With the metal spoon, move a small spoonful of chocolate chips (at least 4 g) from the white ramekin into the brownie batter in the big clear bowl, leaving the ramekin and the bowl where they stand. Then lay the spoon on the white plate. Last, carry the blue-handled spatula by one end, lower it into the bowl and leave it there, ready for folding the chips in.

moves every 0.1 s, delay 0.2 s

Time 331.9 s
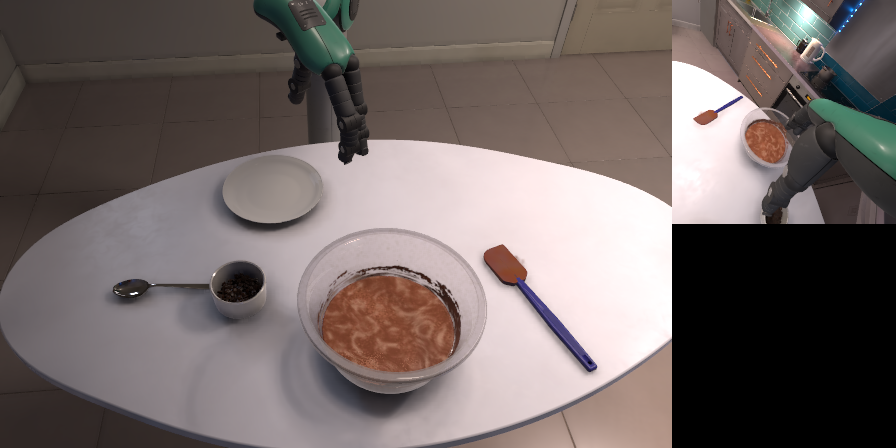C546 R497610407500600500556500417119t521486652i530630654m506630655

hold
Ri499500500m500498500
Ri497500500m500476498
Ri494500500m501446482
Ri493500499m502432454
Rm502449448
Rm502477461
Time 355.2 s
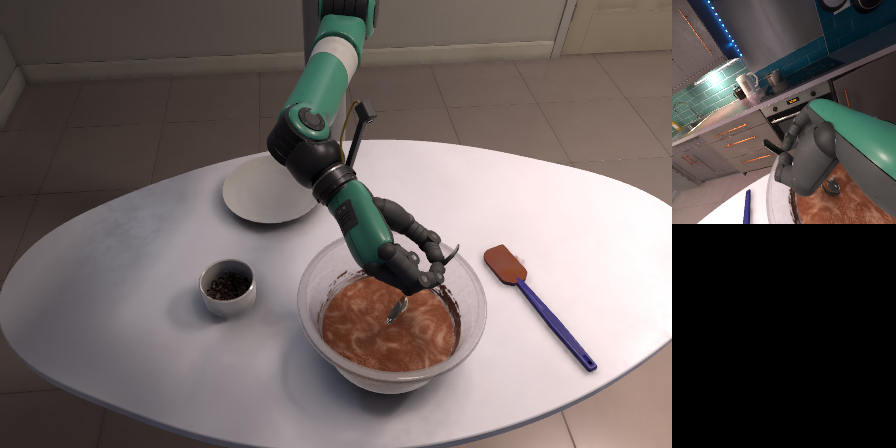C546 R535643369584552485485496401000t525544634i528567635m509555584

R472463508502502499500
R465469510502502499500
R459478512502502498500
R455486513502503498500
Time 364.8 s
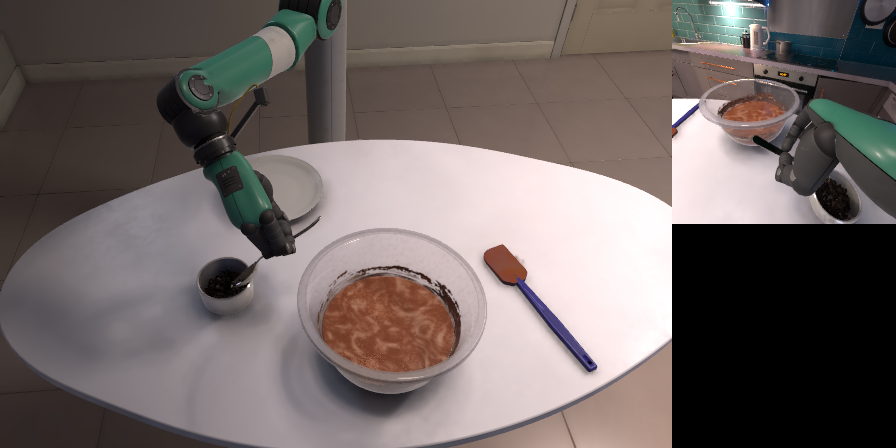C546 R482664399548587498513491401000t524544634i528566635m509555583

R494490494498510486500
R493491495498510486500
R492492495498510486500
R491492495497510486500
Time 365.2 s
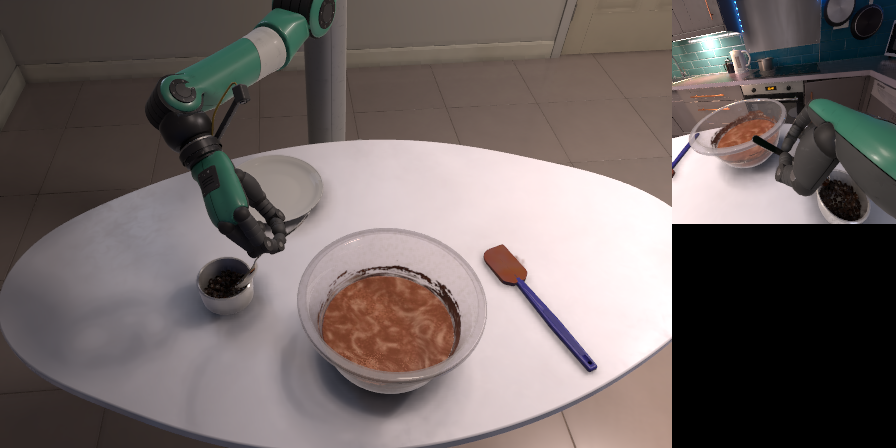C546 R480659395566574488495488401000t524544634i528566635m509555583

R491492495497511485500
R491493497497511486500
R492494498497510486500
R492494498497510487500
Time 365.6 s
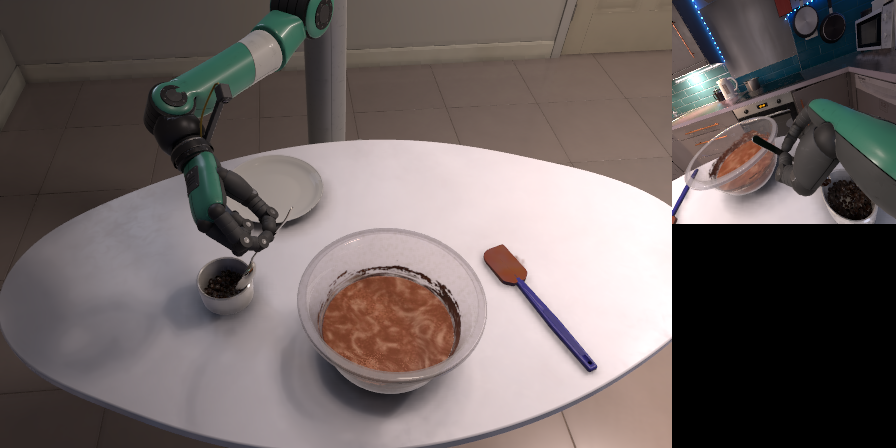C546 R476655393578557474477487404000t524544634i528566635m509555583

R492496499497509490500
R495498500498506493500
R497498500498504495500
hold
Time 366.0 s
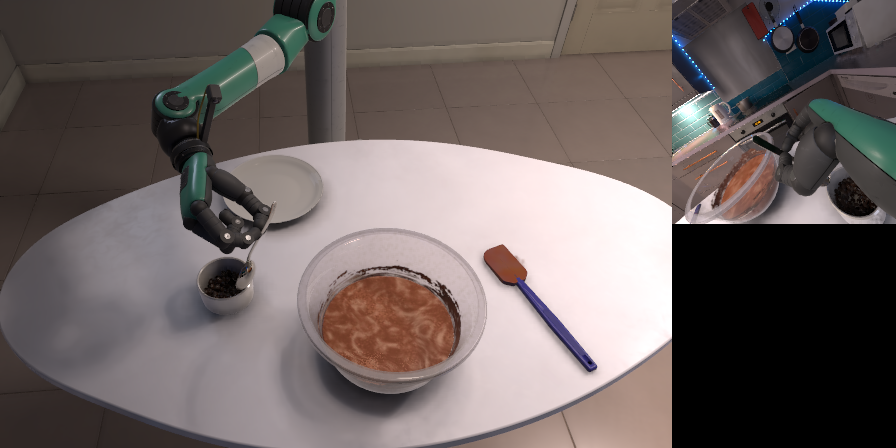C546 R473652391582541460461489409000t524544634i528566635m509555583

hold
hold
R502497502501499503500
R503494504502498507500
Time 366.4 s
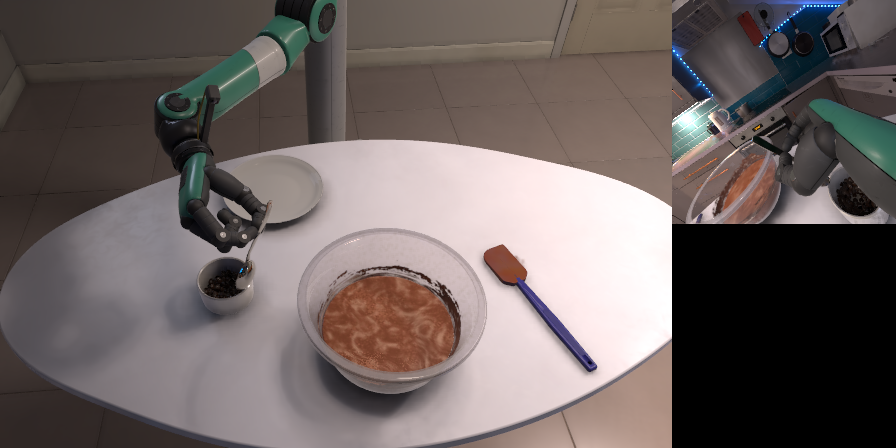C546 R473652391582539458459489409000t524544634i528566635m509555583

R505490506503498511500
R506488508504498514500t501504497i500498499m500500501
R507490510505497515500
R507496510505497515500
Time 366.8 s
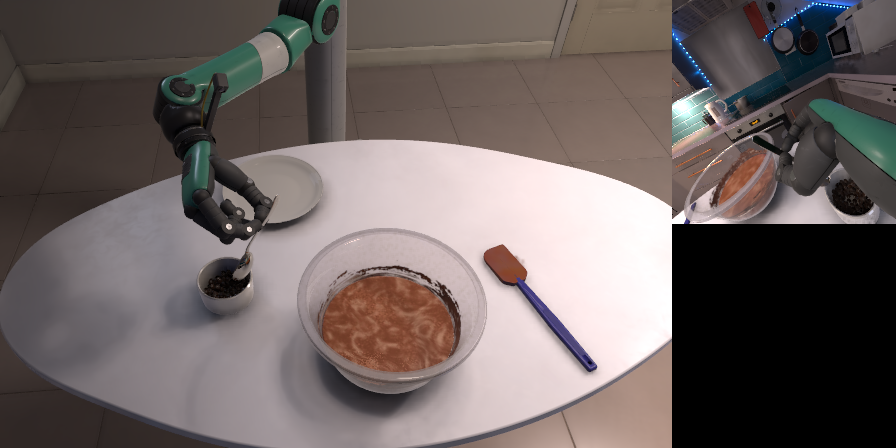C546 R474649394577550462463487408000t524544634i528566635m509555583

R507504510505497516500
R508511510506497516500
R508514510506498515500
R508515509506498515500
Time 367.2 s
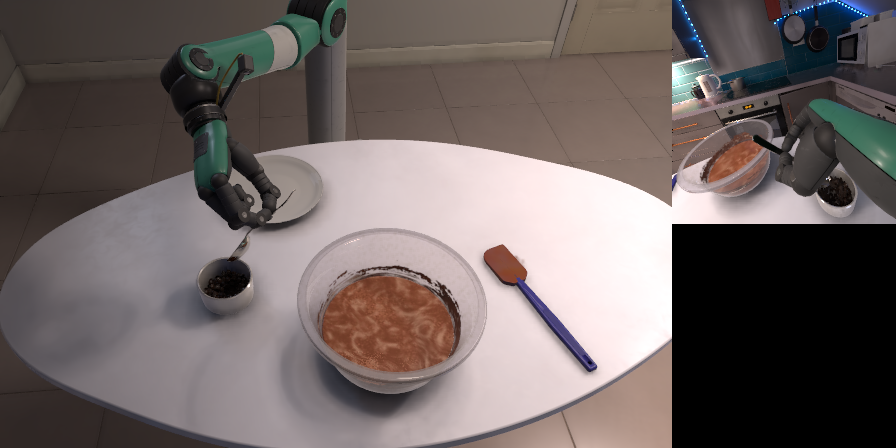C546 R477650399564571469470486406000t524544634i528566635m509555584

R508516509506498515500
R508515509506498515500
R509515510506498516500
R508516510507498516500
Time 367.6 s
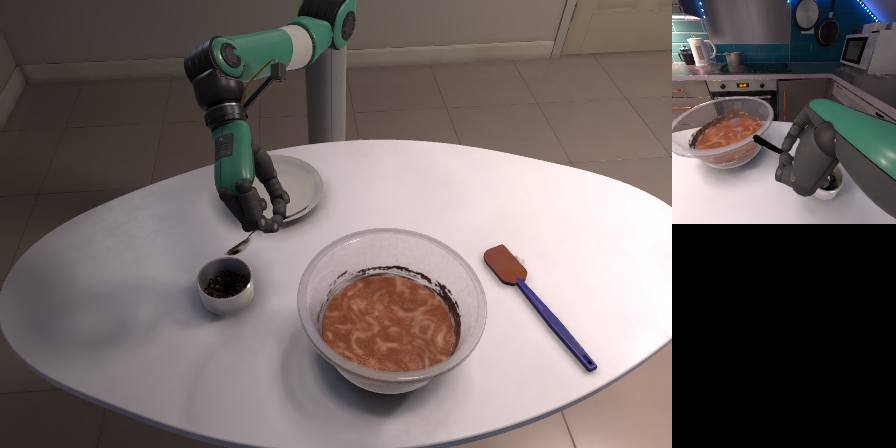C546 R479658403547586478475489404000t524544634i528566635m509555584

R508516509507499515500
R509517509507499515500
R509517510507500515500
R508518509507500515500
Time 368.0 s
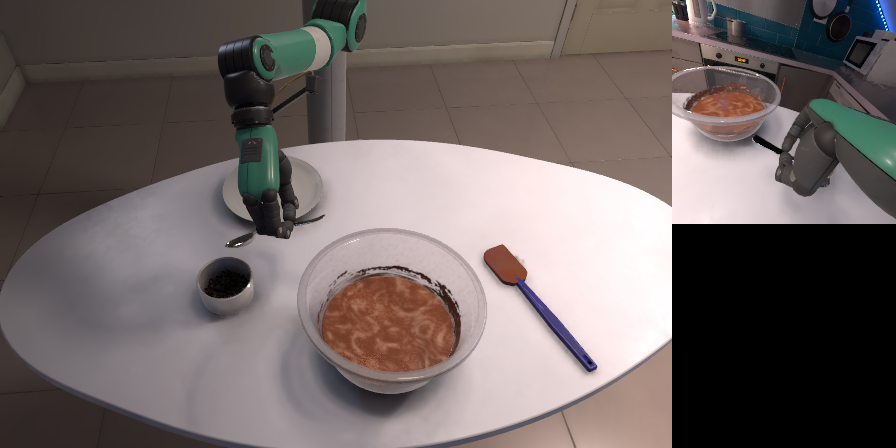C546 R482666408525596488479493402000t524544634i528566635m509555584

R508522509507500515500
R508525508506500514500
R508530508506500513500
R507534508506500513500
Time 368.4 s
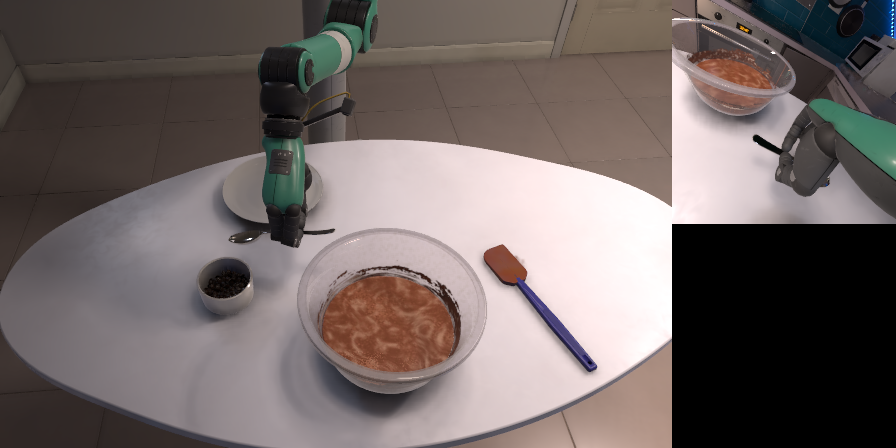C546 R485676413501600499480499402000t524544633i528566635m509555584

R506531506504500510500
R504525505503501507500
R502516502
R501509500
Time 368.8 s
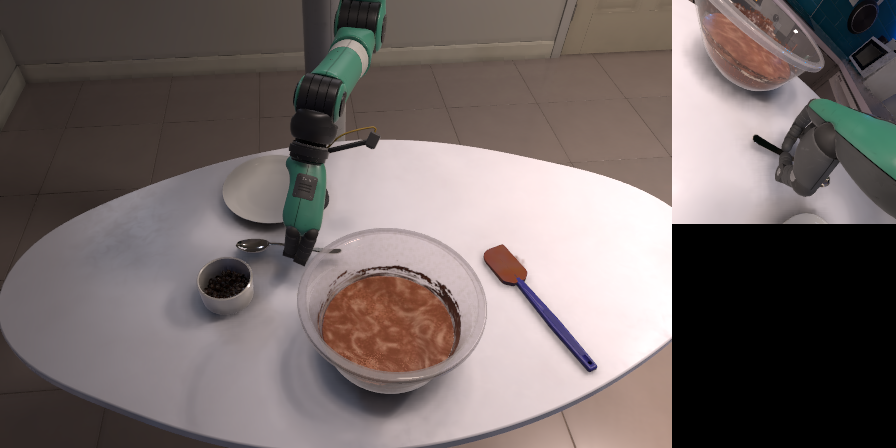C546 R487689416487599506480503402000t524544633i528566635m509555584

R500504500
hold
hold
Rt501503499
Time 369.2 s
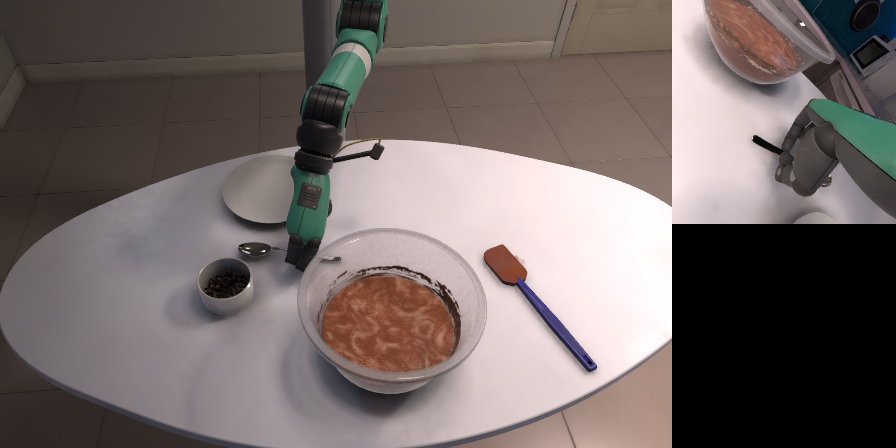C546 R487692416485599507479503402000t524544633i528566635m509555584

Rt500501500i500499500
Rt500499500i500501500
Rt500498500i500502500
Rt500498500i500503500
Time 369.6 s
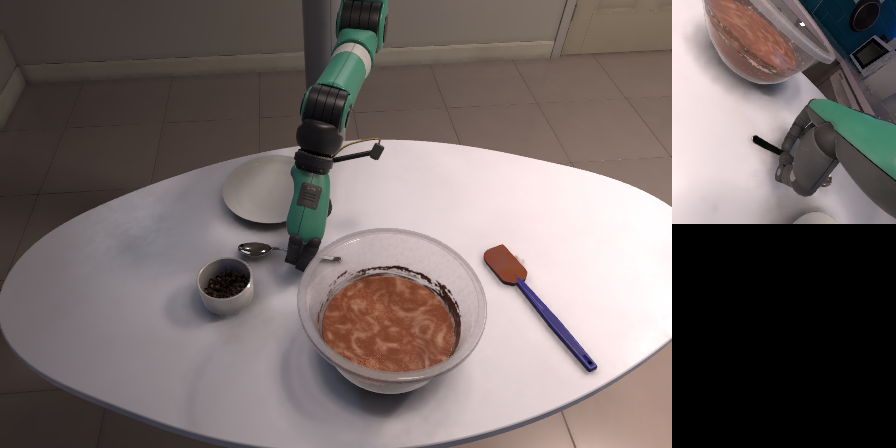C546 R487692416485599507479503402000t524544634i528566635m509555584

Rt500497500
Rt500494500i499508500m500500503
Rt500492500i498511500m500500506
Rt500495500i498510500m500500507
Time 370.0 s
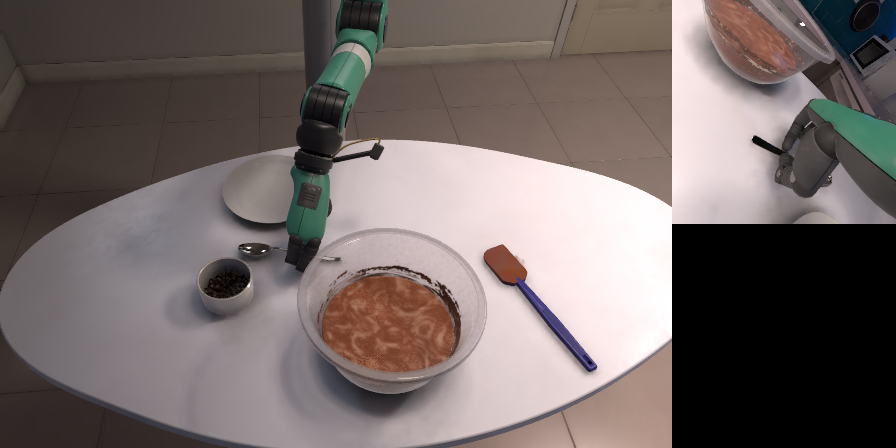C546 R487692416485599507479503402000t524542634i528569635m509555584

Ri499506500
Rm500500503
hold
R501500500
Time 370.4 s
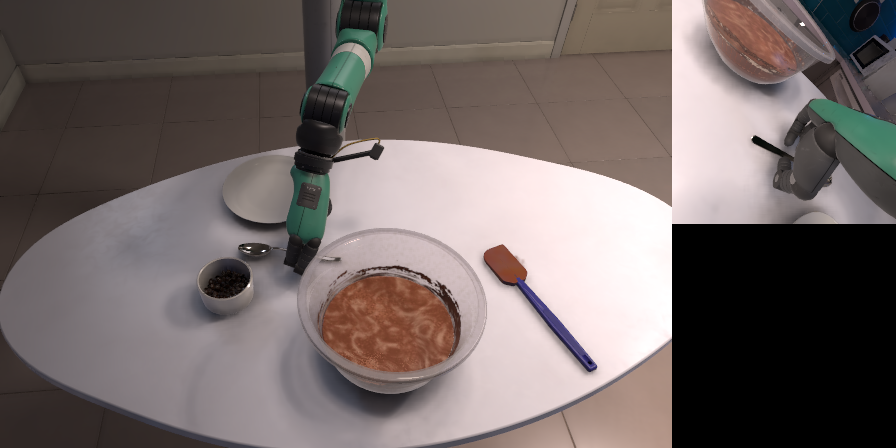C546 R487692416485599507479503402011t524536634i526580635m509554592

R503500500499498500500m500500501
R505500501498497499500
R506501502497497498500
R507501502497496498500
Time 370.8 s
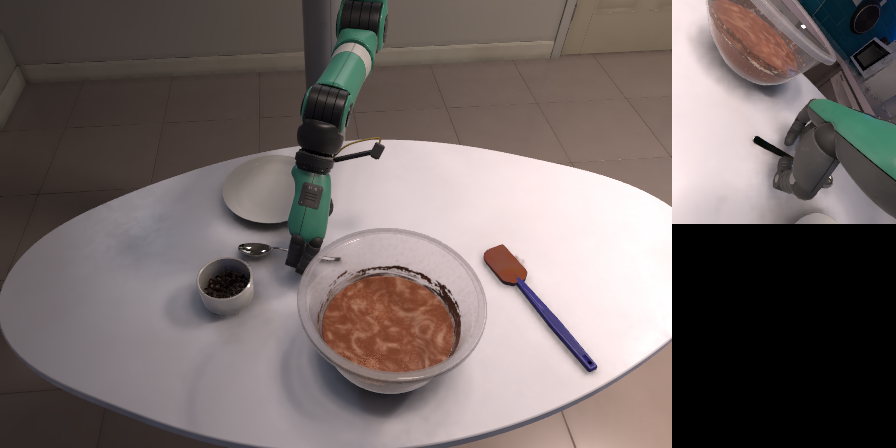C546 R488692416485599505481502402012t524536634i526581635m509554593

R507501502497496498500
R507501501497497498500
R506503502498497498500
R504504501
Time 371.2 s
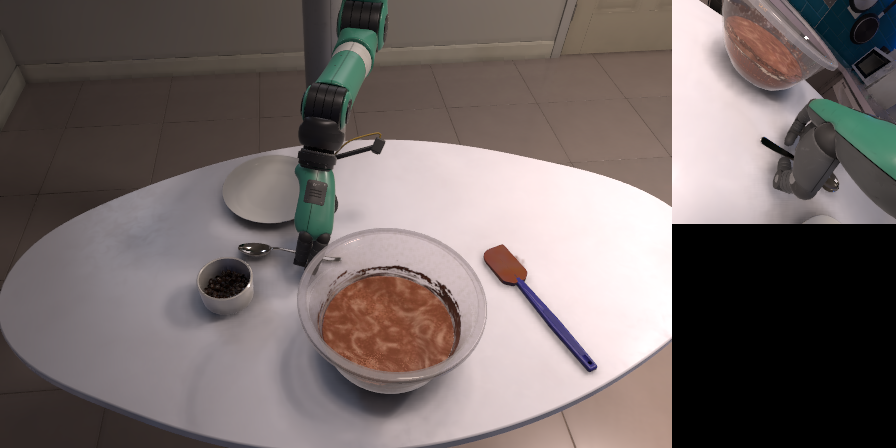C546 R491693417488599500486498401012t524536634i526581635m509554593

R502502500499499499500
hold
hold
hold
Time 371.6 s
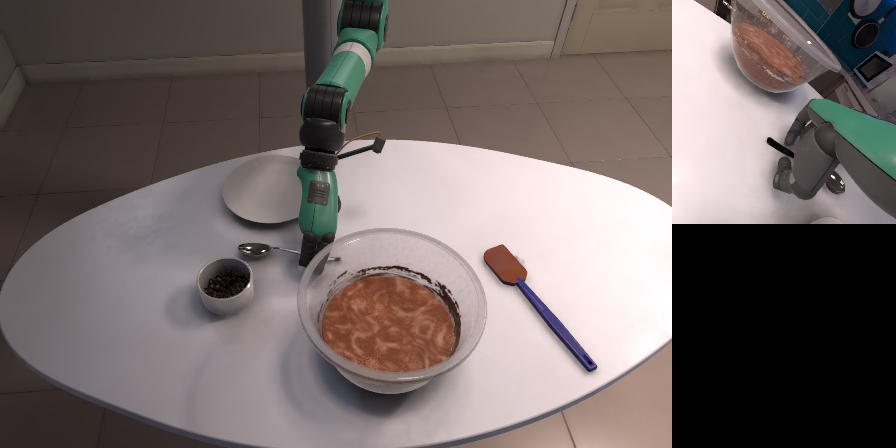C546 R493694417489599498489497401011t524536633i526581635m509554593

R499500499t500504500i500495501
hold
R500500499
Rt501503500i501495500
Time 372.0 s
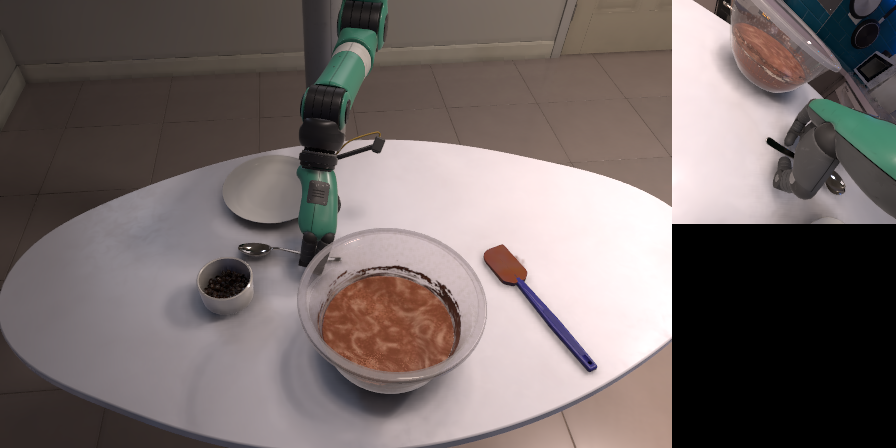C546 R492694416490599498489497401009t524537634i526579635m509554593

Rt500502500i501495500
Rt500502500i501495500
Rt500503500i500495500
Rt500504500i500495500
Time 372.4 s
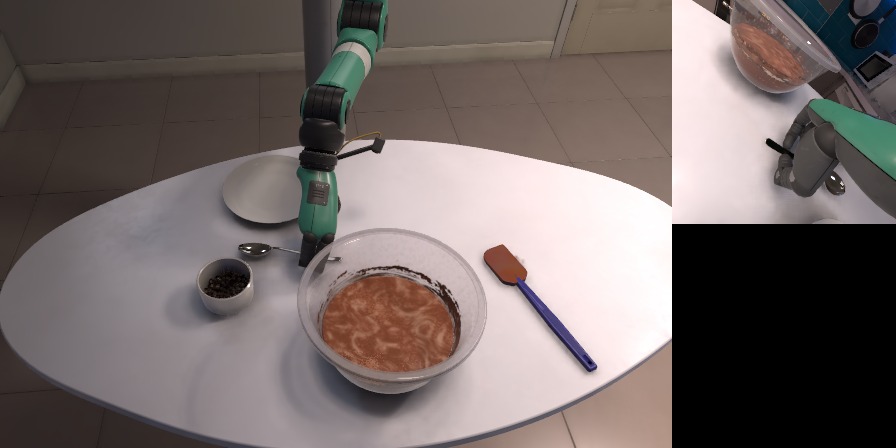C546 R493694416490599498489497401002t524541634i527572636m509554593

Rt500504500i500495500
Rt500500499i500499500
Rt500502498i500498498m500500499
Rt501503498i501498498m500500496
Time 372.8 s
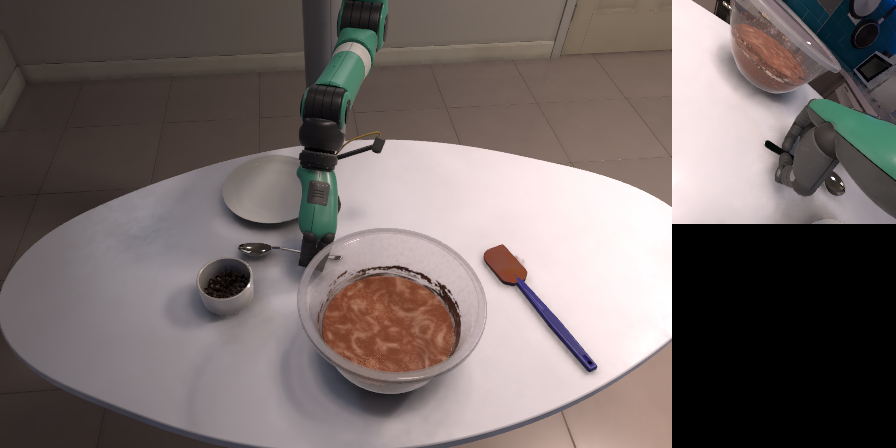C546 R493694416490599498489497401000t524543634i527568636m509554593

Rt501504498i501497498
Rm500500496
Rm500500496
Rm500500496
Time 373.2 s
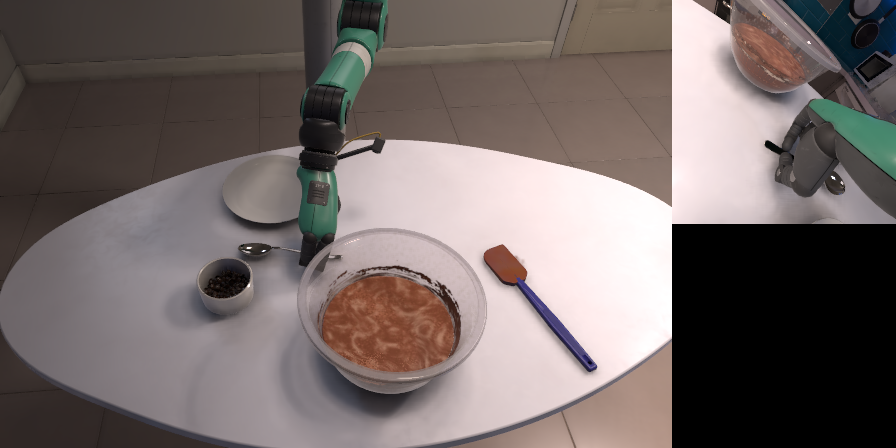C546 R493694416490599498489497401000t524544633i528568635m509554589

R500498500t500503499
R500491500500500499500
R499482500499500497500
R498469499499500492500
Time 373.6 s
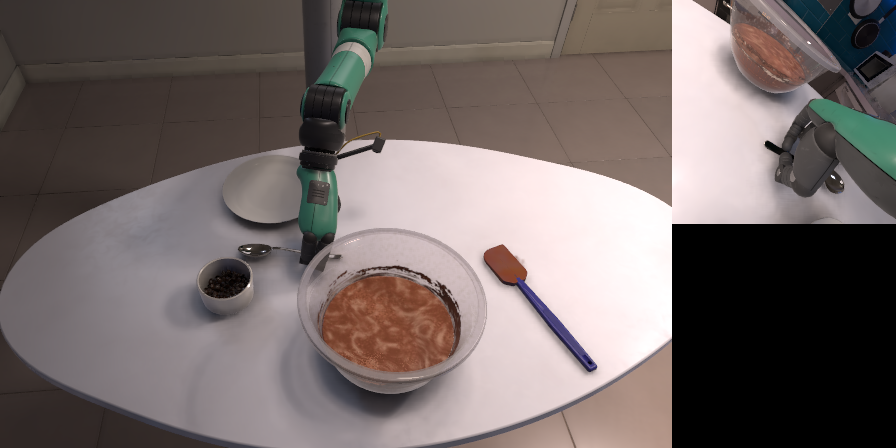C546 R493693417490599498489497401000t524543633i528568635m509554585

R497460499499500486500
R496457494499501484500
R495460489500502483500
R495465481501503483500
